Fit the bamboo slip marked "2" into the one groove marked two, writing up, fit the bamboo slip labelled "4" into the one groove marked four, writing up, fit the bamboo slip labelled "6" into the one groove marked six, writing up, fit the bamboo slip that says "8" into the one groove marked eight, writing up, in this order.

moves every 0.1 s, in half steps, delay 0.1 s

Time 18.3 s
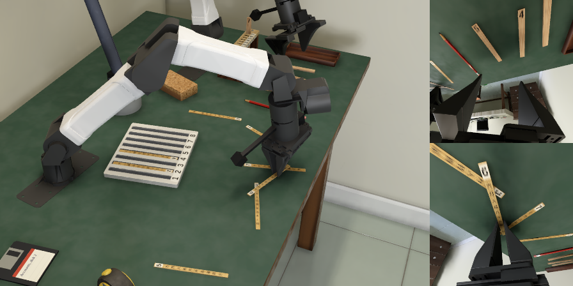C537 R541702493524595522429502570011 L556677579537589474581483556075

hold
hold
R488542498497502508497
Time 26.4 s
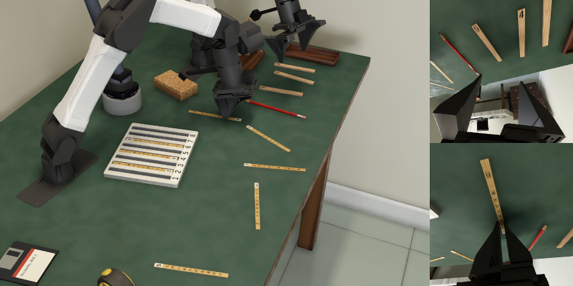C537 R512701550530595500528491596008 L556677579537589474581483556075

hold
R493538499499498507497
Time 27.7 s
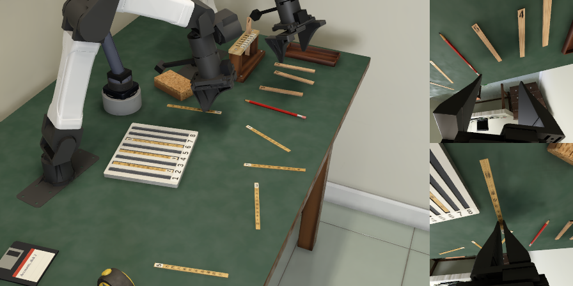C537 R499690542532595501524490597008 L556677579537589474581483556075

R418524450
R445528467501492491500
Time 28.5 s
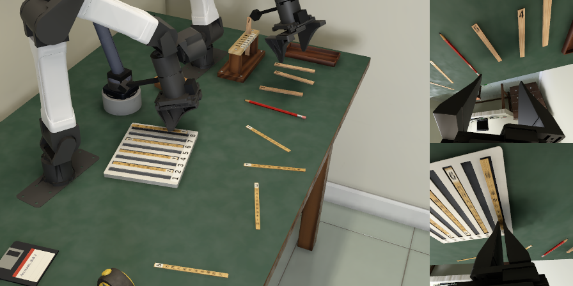C537 R478697530531595501520493598008 L556677579537589474581483556075

R504504505499498498500
R508510508500500500500
R508514508501500502500
R508514508
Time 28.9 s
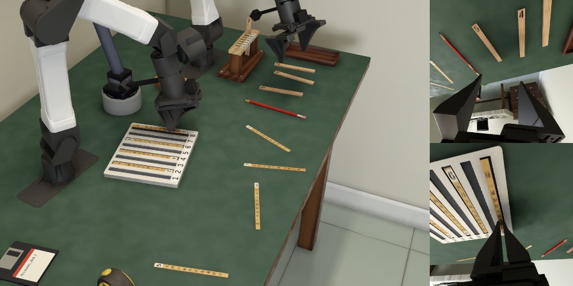C537 R478697530531595501520493598008 L556677579537589474581483556075

R508514508
R508508508500500500500
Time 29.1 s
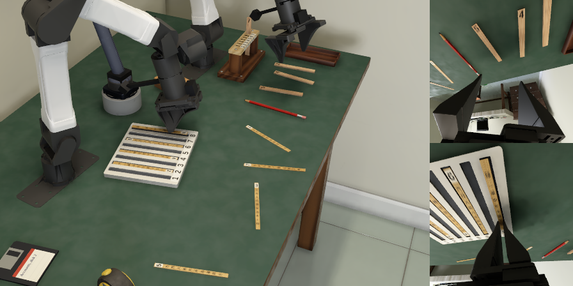C537 R478698530530595500520494598008 L556677579537589474581483556075

hold
hold
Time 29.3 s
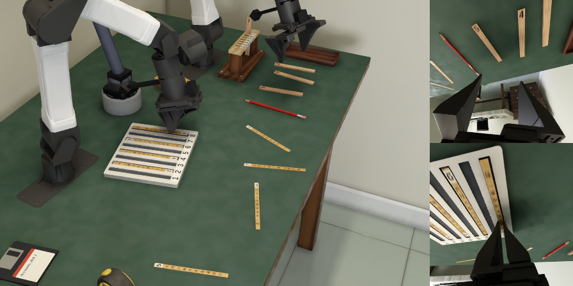C537 R478699530530595500520494598008 L556677579537589474581483556075

hold
R508504508502500499506
hold
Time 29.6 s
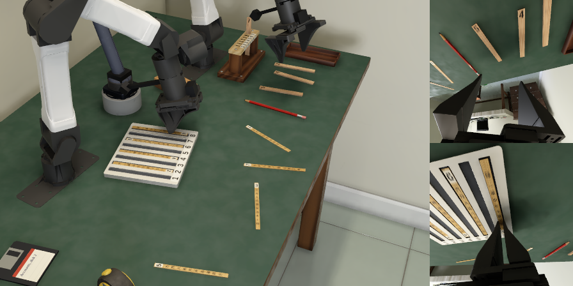C537 R478699530530595500520494598008 L556677579537589474581483556075

hold
hold
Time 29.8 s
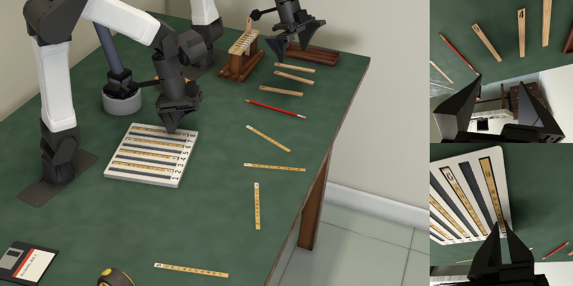C537 R478699530530595500520494598014 L556677579537589474581483556075

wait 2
R491476493495500504500
R474446480490502506515
R460414467489502509500
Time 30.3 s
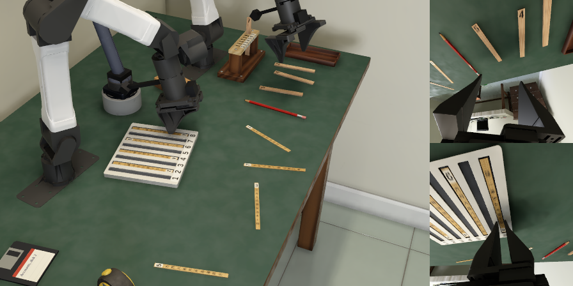C537 R478699530530595500520494598014 L556677579537589474581483556075

R451384460490502506520
R445368456
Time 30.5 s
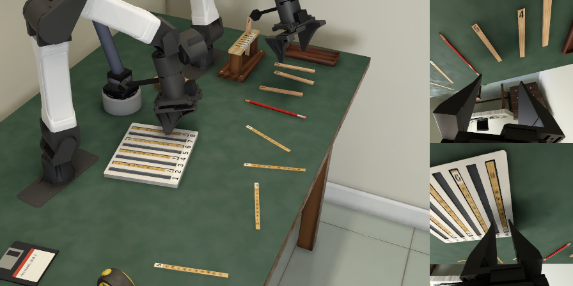C537 R476696529527596498520497598029 L556677579537589474581483556075

R441372453497502499515
R442392455498502496500
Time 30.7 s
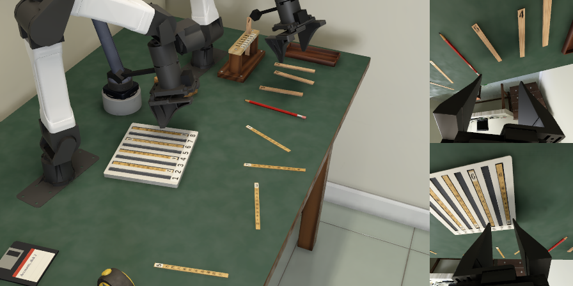C537 R475690528527596497520497598045 L556677579537589474581483556075

R446414460498502496515
R459434470500502496500
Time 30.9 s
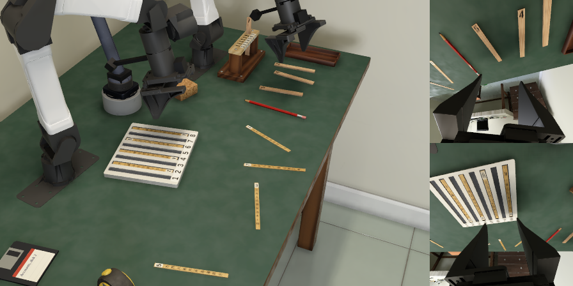C537 R472681526528596498520495598060 L556677579537589474581483556075

R474450480502502495500
R490464491
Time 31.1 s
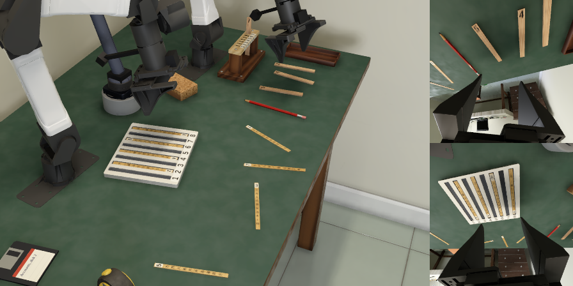C537 R467675522529596499520495598075 L556677579537589474581483556075

R497476499502502495500
hold
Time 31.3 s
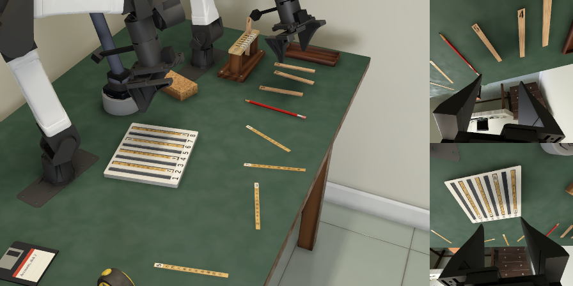C537 R466672521530595499520495598075 L556677579537589474581483556075

R503484503
hold
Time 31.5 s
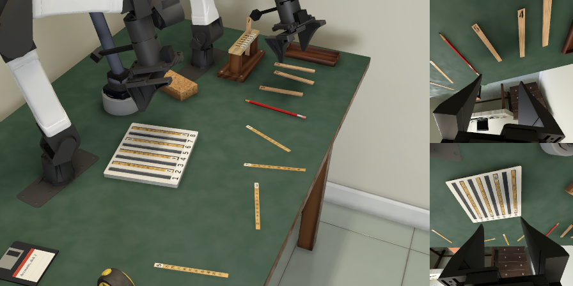C537 R466672521530595499520495598075 L556677579537589474581483556075

hold
R503484503
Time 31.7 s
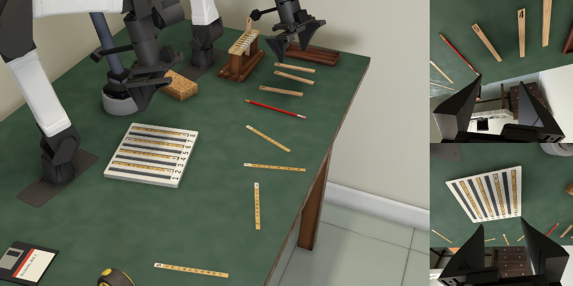C537 R466672521530595499520495598075 L556677579537589474581483556075

hold
hold
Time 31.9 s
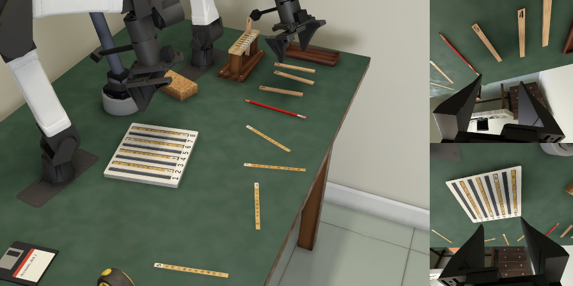C537 R466672521530595499520495598075 L556677579537589474581483556075

hold
hold
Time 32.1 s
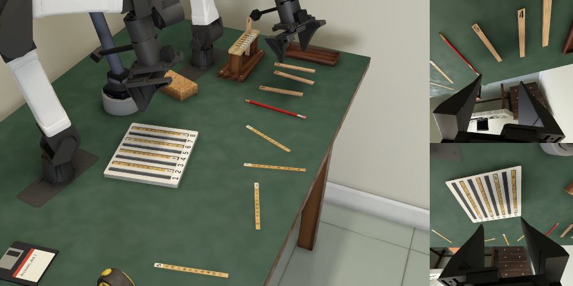C537 R466672521530595499520495598075 L556677579537589474581483556075

hold
hold
R503484503502502495500
done
